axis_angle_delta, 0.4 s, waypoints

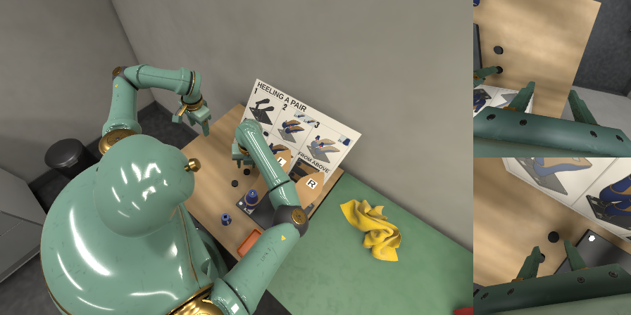R 450 127 868, -1 2 -100, 86 -52 -1, 46. L 351 306 979, 1 0 -100, -27 96 0, 66. Base. Camera 200 -222 1622, 27 45 -85, 85 -53 -1

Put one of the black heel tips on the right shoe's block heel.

right position: 0.4 -0.1 -5.1; rotation: -0.35 -0.61 -0.71 0.7
left position: 0.0 0.0 0.0
base: 0.0 0.0 0.0
